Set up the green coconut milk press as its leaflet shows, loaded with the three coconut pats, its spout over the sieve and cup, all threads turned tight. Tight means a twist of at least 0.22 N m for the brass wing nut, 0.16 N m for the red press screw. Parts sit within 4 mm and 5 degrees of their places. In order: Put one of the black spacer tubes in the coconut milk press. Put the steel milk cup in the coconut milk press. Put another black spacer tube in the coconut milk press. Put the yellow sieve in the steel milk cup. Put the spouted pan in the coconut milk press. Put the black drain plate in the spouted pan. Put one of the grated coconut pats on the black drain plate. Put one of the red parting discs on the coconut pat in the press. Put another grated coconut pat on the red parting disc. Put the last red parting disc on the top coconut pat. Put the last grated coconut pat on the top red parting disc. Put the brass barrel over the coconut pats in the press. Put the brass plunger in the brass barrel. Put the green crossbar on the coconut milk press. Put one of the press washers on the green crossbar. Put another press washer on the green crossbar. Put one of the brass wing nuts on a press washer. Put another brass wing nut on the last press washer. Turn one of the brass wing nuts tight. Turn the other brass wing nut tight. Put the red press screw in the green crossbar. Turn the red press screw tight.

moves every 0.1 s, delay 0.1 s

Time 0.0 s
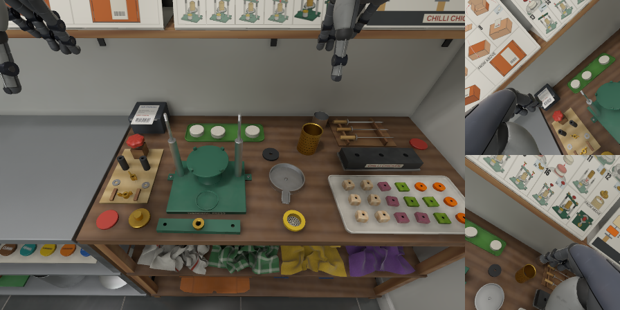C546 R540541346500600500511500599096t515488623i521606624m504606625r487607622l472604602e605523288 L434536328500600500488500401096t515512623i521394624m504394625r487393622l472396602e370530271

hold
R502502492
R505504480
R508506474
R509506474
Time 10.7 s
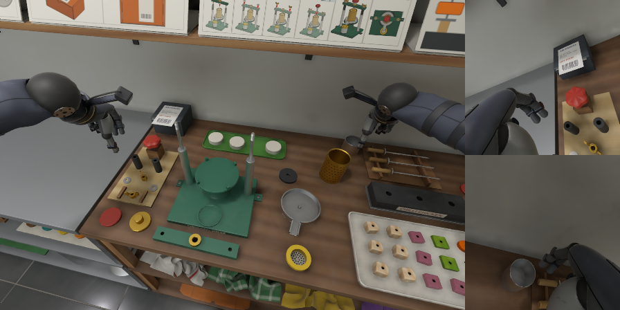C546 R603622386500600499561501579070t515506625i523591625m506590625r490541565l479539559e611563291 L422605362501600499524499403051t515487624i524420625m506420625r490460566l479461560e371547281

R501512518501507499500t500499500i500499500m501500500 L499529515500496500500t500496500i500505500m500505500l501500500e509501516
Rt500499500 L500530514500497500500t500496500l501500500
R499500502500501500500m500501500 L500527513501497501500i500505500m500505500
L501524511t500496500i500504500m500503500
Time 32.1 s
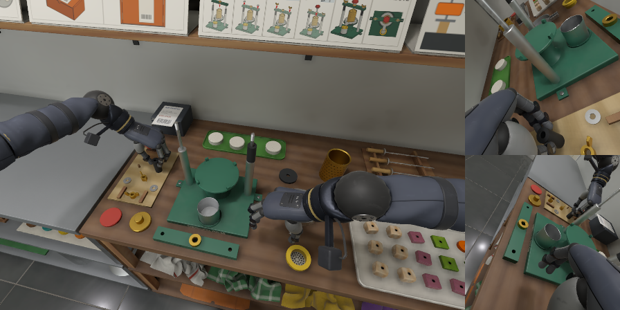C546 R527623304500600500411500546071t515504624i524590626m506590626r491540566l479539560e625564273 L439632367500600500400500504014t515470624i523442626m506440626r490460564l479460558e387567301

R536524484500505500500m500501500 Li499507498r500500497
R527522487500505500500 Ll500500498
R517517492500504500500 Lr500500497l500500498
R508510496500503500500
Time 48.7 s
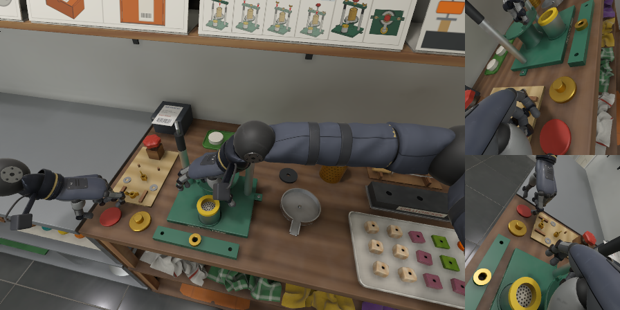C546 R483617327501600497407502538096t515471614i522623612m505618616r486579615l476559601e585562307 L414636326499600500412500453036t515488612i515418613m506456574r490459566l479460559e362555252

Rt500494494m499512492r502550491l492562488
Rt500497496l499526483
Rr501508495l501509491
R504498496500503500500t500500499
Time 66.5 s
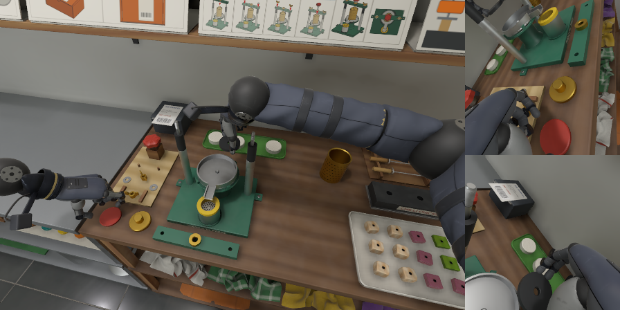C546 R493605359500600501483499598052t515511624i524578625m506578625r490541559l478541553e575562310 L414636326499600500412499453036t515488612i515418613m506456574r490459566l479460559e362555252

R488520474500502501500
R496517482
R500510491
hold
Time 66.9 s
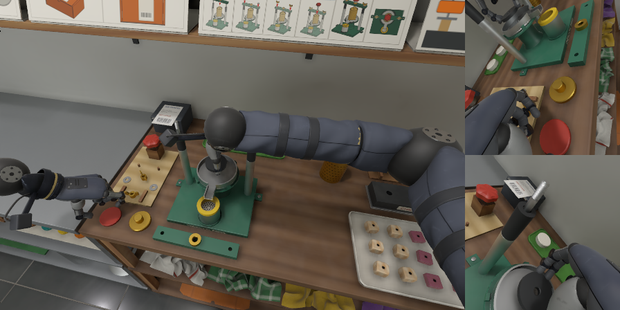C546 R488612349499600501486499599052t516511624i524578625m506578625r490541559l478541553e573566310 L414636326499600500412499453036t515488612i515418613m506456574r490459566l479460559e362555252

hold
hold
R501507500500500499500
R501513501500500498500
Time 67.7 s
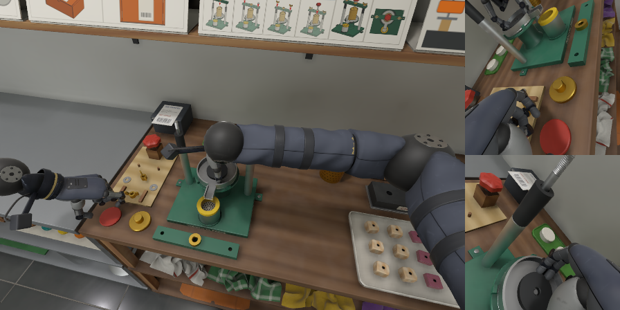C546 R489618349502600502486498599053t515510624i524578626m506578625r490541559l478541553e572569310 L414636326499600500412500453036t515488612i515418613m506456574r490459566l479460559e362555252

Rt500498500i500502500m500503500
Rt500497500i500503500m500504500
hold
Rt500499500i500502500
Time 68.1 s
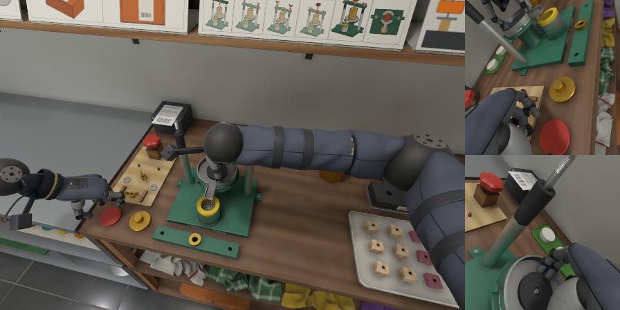C546 R489618349502600502486498599058t515507624i524581626m506580625r490541559l478541553e572569310 L414636326499600500412500453036t515488612i515418613m506456574r490459566l479460559e362555252

Rt500501500m500503500
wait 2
R501490501m500503501
R501480503499502500500m500504501
R504475512499507500500i500502500m500503500r500500502l500500502
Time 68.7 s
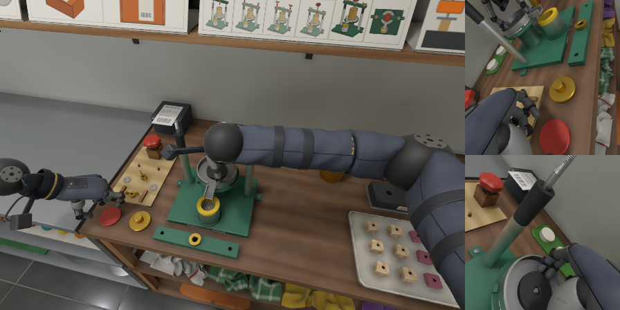C546 R489615349502600502486498599059t515508624i524582626m506583626r490541559l478541553e572566310 L414636326499600500412500453036t515488612i515418613m506456574r490459566l479460559e362555252

R509476523500512501500r500500503l501498503
R516484533500516501500t500501500i500502500r500500504l501498503
R522493537500518500500i500502500r500501503l501499503
R528501536500518500500r500500502e498503500
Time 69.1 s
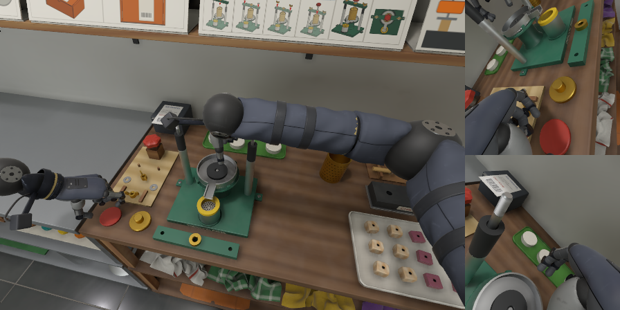C546 R494607360501600501506499600061t515508624i524584626m506585625r490541562l479539556e570562311 L414636326499600500412500453036t515488612i515418613m506456574r490459566l479460559e362555252

R530506533500518500500t500499500m500501500r500500502l500500502e501504499
R532512530500518500500e501505499
R533514528501518500500i500501500r500500502l500500502
R534517527501518500500
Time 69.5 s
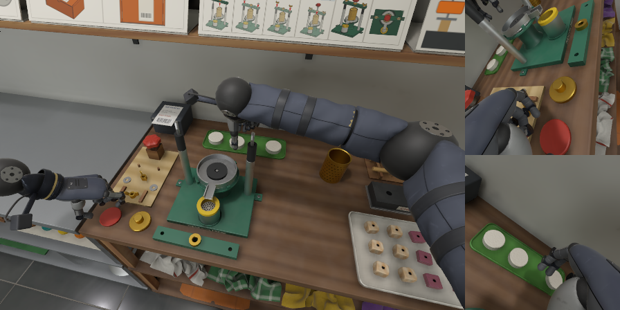C546 R507611374501600500532500595062t515508624i524585626m506586625r490541564l479539559e570564311 L414636326499600500412500453036t515488612i515418613m506456574r490459566l479460559e362555252

R534520526500518500500i500501500m500501500r500499501
R535523524500518500500r500499501
R535526521500518500500t500499500i500501500m500501500
R534528519501517500500
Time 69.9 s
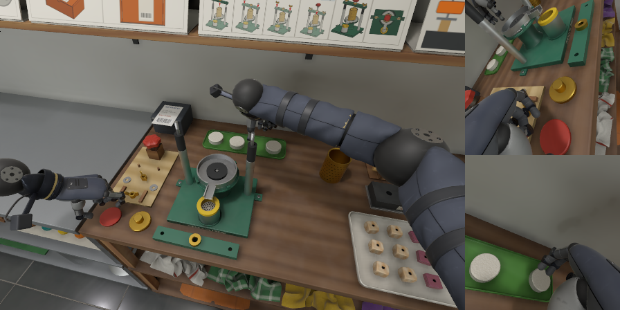C546 R522620385501600500557500582064t515508624i524586626m506586625r490540566l478539560e568568311 L414636326499600500412500453036t515488612i515418613m506456574r490459566l479460559e362555252

R531527516501517500500m500501500
R524522511500517500500
R516516507500515500500
R508508503501508500500
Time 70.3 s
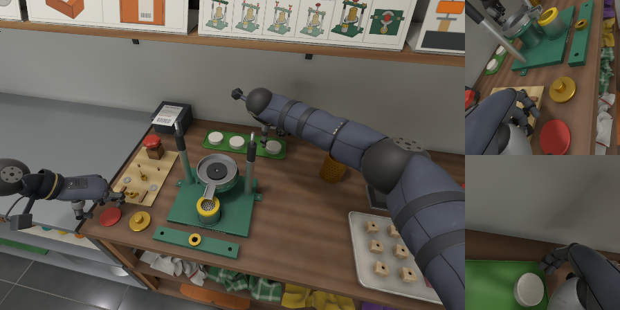C546 R534631391500600499576500565065t515507624i524587626m506587625r490540566l478539560e562572310 L414636326499600500412499453036t515488612i515418613m506456574r490459566l479460559e362555252

R503503501
hold
R500500500500500500500
hold
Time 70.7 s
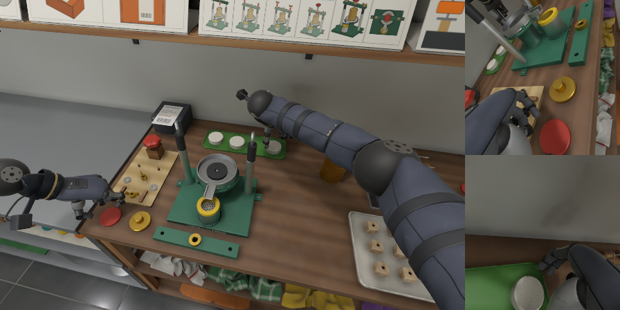C546 R536632392500600500579500562065t515507624i524587626m506587625r490540566l478539560e562573310 L414636326499600500412500453036t515488612i515418613m506456574r490459566l479460559e362555252

R499500500
R499507500
R499514500
R500516500
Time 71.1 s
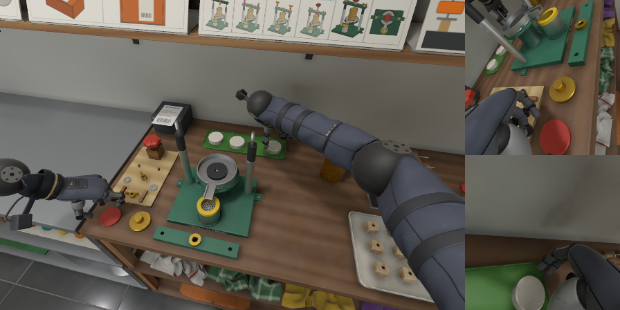C546 R535634392500600500579500562065t515507624i524587626m506587625r490540566l478539560e561574310 L414636326499600500412500453036t515488612i515418613m506456574r490459566l479460559e362555252

R500513500
R500508500
hold
R500500500
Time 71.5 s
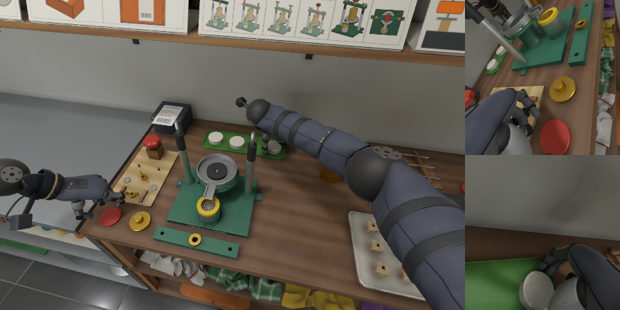C546 R535639392500600500579500562065t515507624i524587626m506587625r490540566l478539560e559576310 L414636326499600500412500453036t515488612i515418613m506456574r490459566l479460559e362555252

Rt500505500i500496500m500496500
Rt500506500m500495500
Ri500496500m500495500
Rt500505500i500495500m500495500
Rt500504500i500495500m500495500
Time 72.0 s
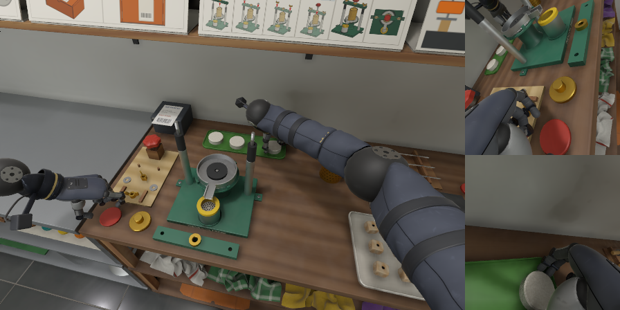C546 R535639392500600500579500562055t515512624i524583626m506582625r490540566l478539560e560576310 L414636326499600500412500453036t515488612i515418613m506456574r490459566l479460559e362555252

Rt500504500i500495500m500495500
Rt500499500i500499500m500499500
Rt500505500i499498500m500499500r500500499l500500499
Rr500500497l501500497
Rt500507499m500498499
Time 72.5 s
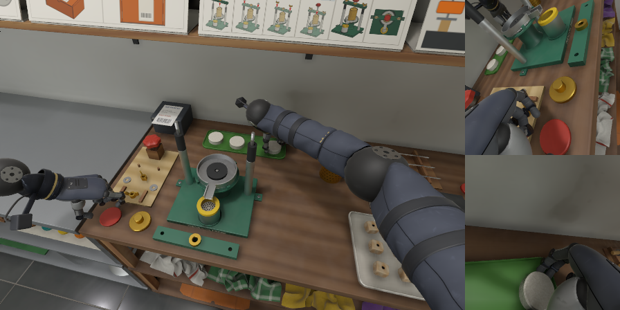C546 R535639392500600500579500562050t515514625i524579626m506579626r490540565l478539559e560576310 L414636326499600500412500453036t515488612i515418613m506456574r490459566l479460559e362555252

Ri500497499m500497499r500500497l501500497
Rr500500497
Rt500505500l500501498
R500498499i500497500r500501498
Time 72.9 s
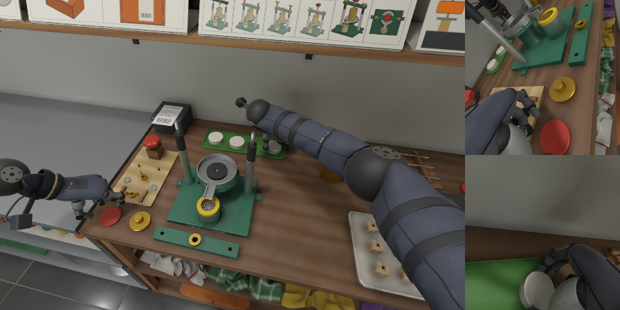C546 R535639392500600500579500562050t515514624i524579625m506579625r490540561l479539556e560576310 L414636326499600500412500453036t515488612i515418613m506456574r490459566l479460559e362555252

R499488498
R497476496
R490466490
R482460483e509486502
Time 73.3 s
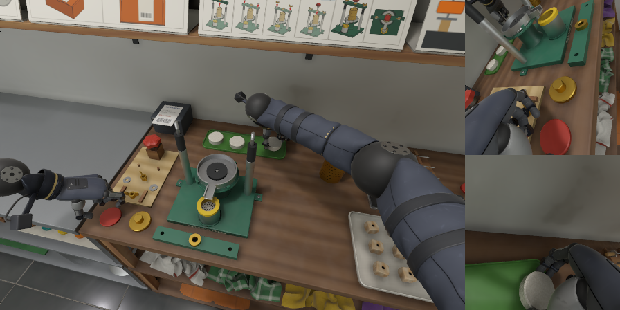C546 R533630390500600500579500562050t515514624i524579625m506579625r490541560l479540555e563571311 L414636326499600500412499453036t515488612i515418613m506456574r490459566l479460559e362555252

R473460478500499500500e504487502
R468464475e497486503
R462470474499498500500e490479504
R458476474499497500500
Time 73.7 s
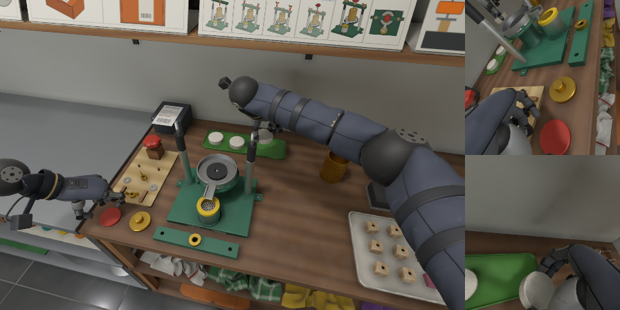C546 R520614380500600501578500563050t515514624i524579625m506579625r490541560l479540555e563565312 L414636326499600500412499453036t515488612i515418613m506456574r490459566l479460559e362555252

R456481473499497500500e479483503
R455486471499497500500e476484502
R456490469500496500500e477483501
R458494466500496500500e477485500
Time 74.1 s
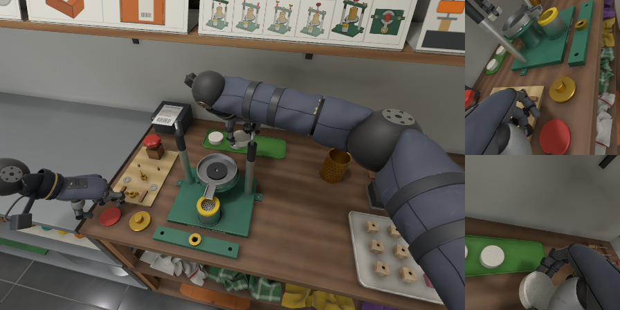C546 R500608367500600500574500567050t515514624i524579625m506579625r490541560l479540555e553557313 L414636326499600500412500453036t515488612i515418613m506456574r490459566l479460559e362555252

R466500461499495500500e486496499
R474505459499494500500 Le500500500
R485510467500495500500
R494513478500496500500
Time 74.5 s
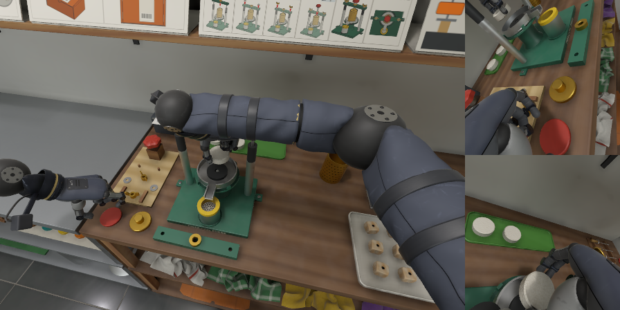C546 R489609351501600501569499572050t515514624i524579625m506579625r490541560l479540555e549558312 L414636326500600500412500453036t515488612i515418613m506456574r490459566l479460559e362555252

R500508489499497500500
hold
R500500500
hold
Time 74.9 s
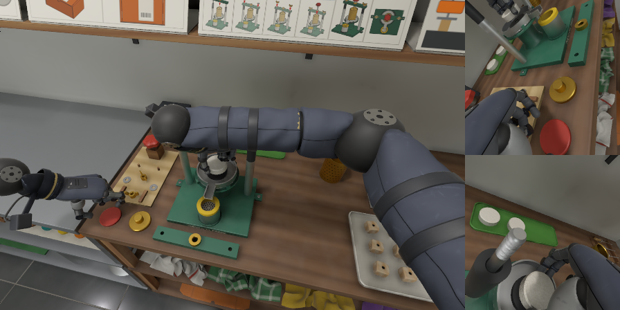C546 R489612348501600500567500574050t515514624i524579625m506579625r490541560l479540555e550559312 L414636326499600500412500453036t515488612i515418613m506456574r490459566l479460559e362555252

hold
hold
R500504501
R500508501500500501500
R500508501
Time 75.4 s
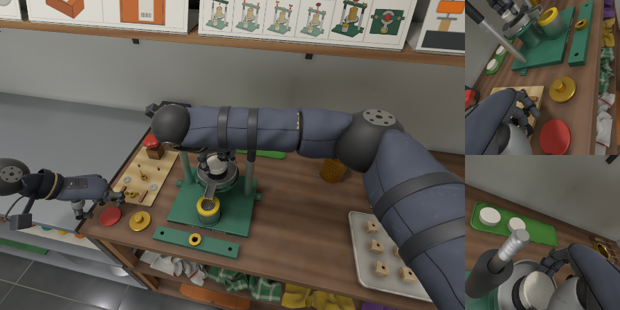C546 R488613349500600500567500574050t515514624i524579625m506579625r490541560l479540555e550560312 L414636326499600500412500453036t515488612i515418613m506456574r490459566l479460559e362555252

R501507500t501504500i500498500m500498500l500500499
Rt500501500i500499500m500499500l500500499
Rt500499500i500501500m500501500l500500501
Rt500498500i500502500m500502500l500500501
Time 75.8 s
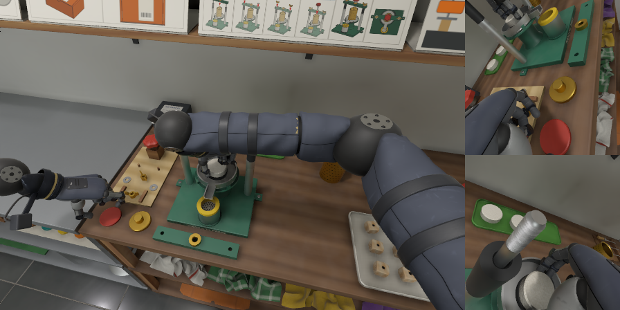C546 R488615349500600500567500574051t515513625i524579625m506579625r490541560l478540554e550561312 L414636326499600500412500453036t515488612i515418613m506456574r490459566l479460559e362555252

Rt500497500i500504500m500504500
Rt500496500i500504500m500504500
Rr500500502l501500501
Rm500502500r500499503l500500502
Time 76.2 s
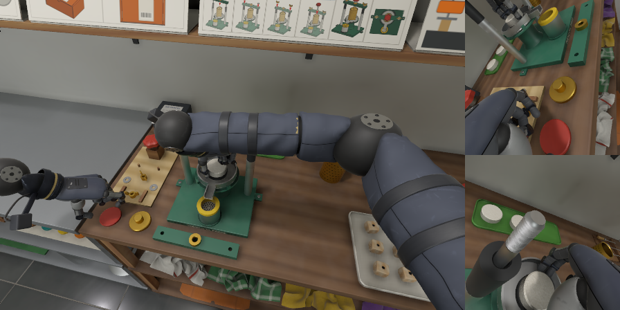C546 R488615349500600500567500574059t515510625i524584625m506584625r490541561l478540555e550561312 L414636326499600500412500453036t515488612i515418613m506456574r490459566l479460559e362555252

Rr500499504
Rl500500502
Rr500500502
Rr500500502l501500502
hold
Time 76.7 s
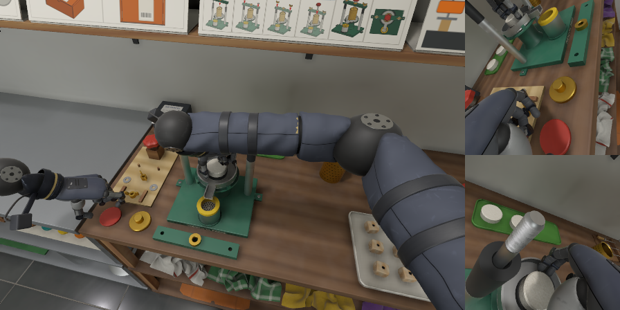C546 R488615349500600500567500574061t515509625i524584625m506585625r490540566l479539560e550561312 L414636326499600500412500453036t515488612i515418613m506456574r490459566l479460559e362555252

hold
Rl500499501
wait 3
R500490500 L502509499
R501480503 L503518499499500501500
R507479518 L502521499
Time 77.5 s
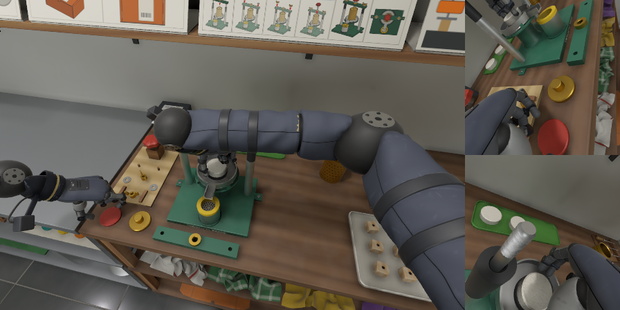C546 R489611349500600500567500574061t515509625i524584625m506585625r490540566l479539560e550558313 L415640326499600499412499453036t515488612i515418613m506456574r490459566l479460559e362556254

R514484534 L501517500
R526490538 L500510500
R537493534
R547495524 L500502499
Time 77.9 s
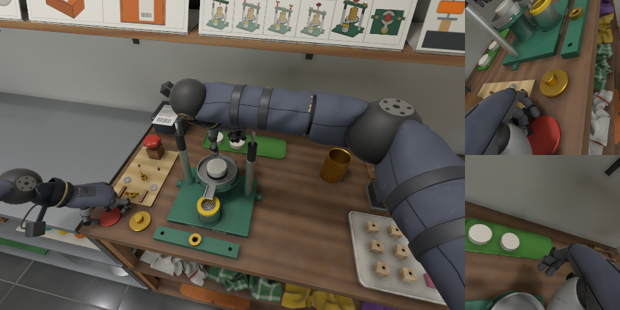C546 R499606364500600499567501574061t515509625i524584625m506585625r490540566l479539560e556554313 L415644326499600499412499453036t515488612i516419612m506456574r490459566l479460559e362557256

R551497515 Li499499501
R553499505
R554499498
R554500493e550503487
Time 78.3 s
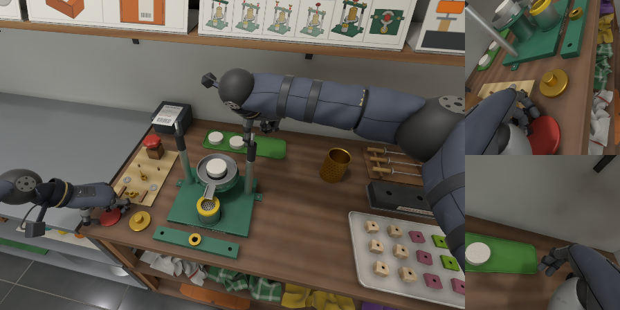C546 R522605367500600500567500574061t515509625i524584625m506585625r490540566l479539560e576552310 L415644326499600499412499453036t515488612i515419612m506456574r490459566l479460559e362557256

R553500490
R552501488 Li500498501
R552501486
R551501485
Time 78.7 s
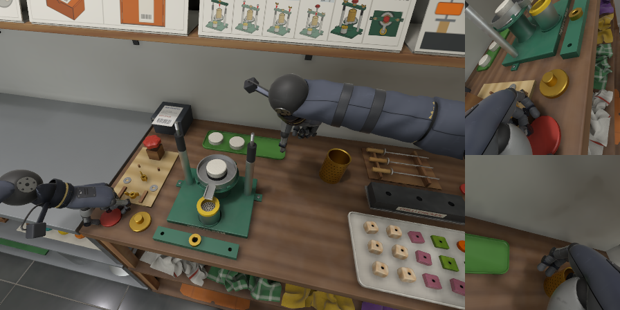C546 R545606362500600500567500574061t515509625i524584625m506585625r490540566l479539560e598554301 L415645326499600500412499453036t515488612i515419612m506456574r490459566l479460559e362557256

R552501485
R552502485
R551502484
R551503484 Li500497502
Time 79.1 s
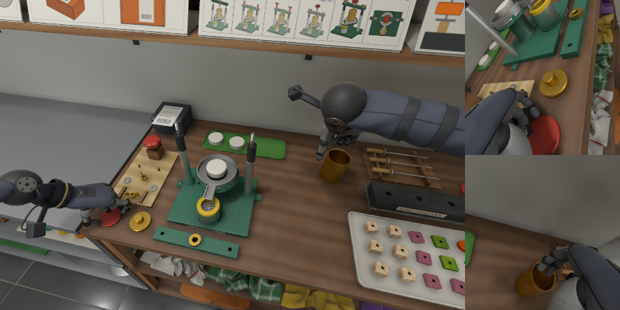C546 R567607355500600500567500574061t515509625i524584625m506585625r490540566l479539560e615554287 L415645326499600500412499453036t515488612i515419612m506456574r490459566l479460559e362557256

R551503484
R551503484
R551504484
R552504484 Li499497501
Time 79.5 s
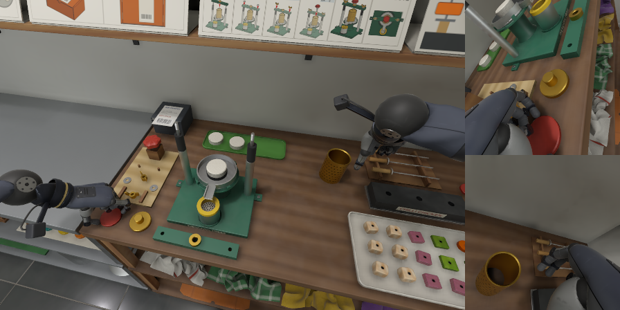C546 R590608348500600500567500574061t515509625i524584625m506585625r490540566l479539560e628554270 L415645326499600500412499453036t515488612i515419613m506456574r490459566l479460559e362557256

R552505485
R551505486
R551506486
R552506488 Li500496501
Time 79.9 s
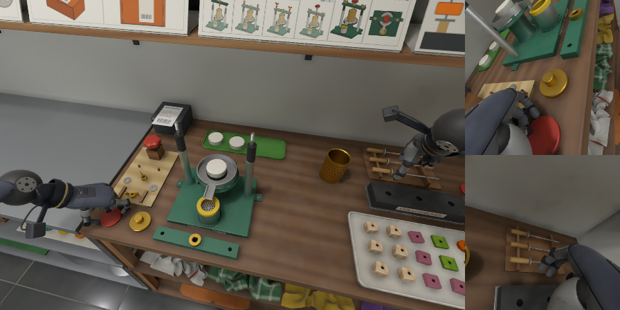C546 R613610341500600500567501574061t515509625i524584625m506585625r490540566l479539560e635555252 L415645326499600500412499453036t515488612i515419613m506456574r490459566l479460559e362557256

R553507489
R552509491
R552510493 L500502500
R552511497
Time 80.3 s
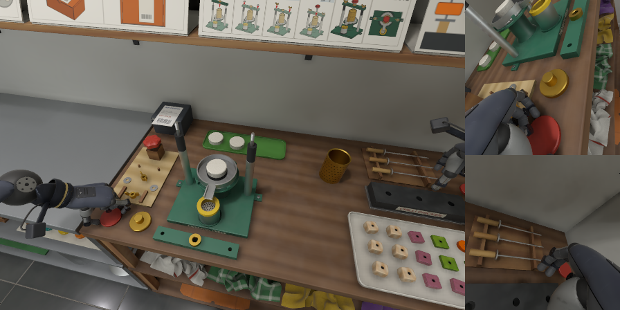C546 R636614337500600500567501574061t515509625i524584625m506585625r490540566l479539560e638556240 L415645326499600500412499453036t515488612i515418613m506456574r490459566l479460559e362557256

R552513500
R552515503
R551517506
R548519512
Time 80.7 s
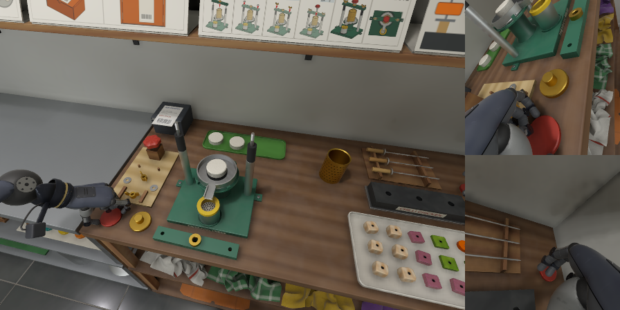C546 R658620338499600499567501574061t515509625i524584625m506585625r490540566l479539560e638557241 L415645326499600500412499453036t515488612i515418613m506456574r490459566l479460559e362557256

R546522515e496504526
R541526519
R536526521
R524526517
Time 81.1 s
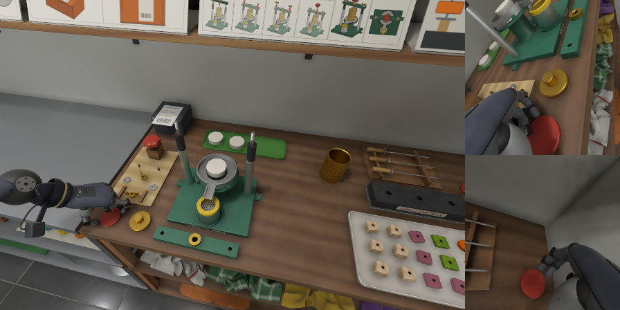C546 R677630345499600499567501574061t515509625i524584625m506585625r490540566l479539560e634560254 L415644326499600500412499453036t515488612i515418613m506456574r490459566l479460559e362557256

R513521511
R504512506
R500504502
Li499496502
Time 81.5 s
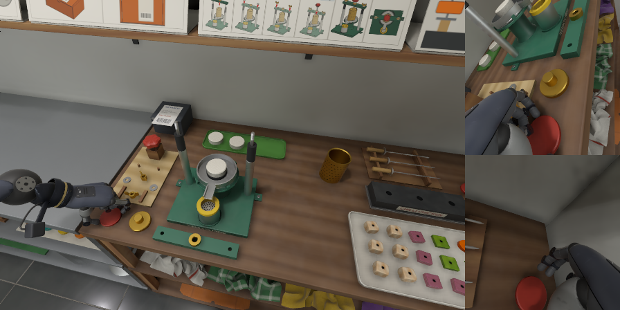C546 R680636348500600500567500574061t515509625i524584625m506585625r490540566l479539560e632564260 L415644326499600500412499453036t515488612i515418612m506456574r490459566l479460559e362557256

hold
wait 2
R499500502
R499500503
Li500496501
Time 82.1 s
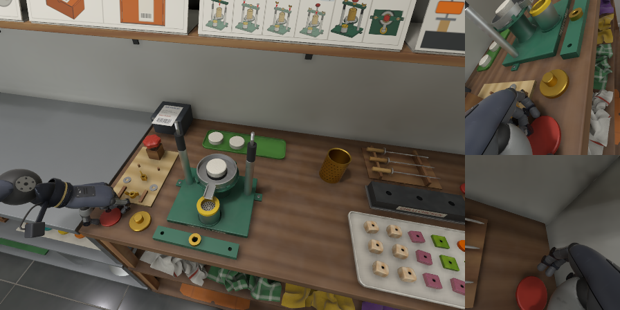C546 R680636348500600500567500574061t515509625i524584625m506585625r490540566l479539560e632564261 L415644326499600500412499453036t515488612i515418613m506456574r490459566l479460559e362557256

hold
hold
L500501500
L500499500t501496495i501502495
Lt501495495i501504495
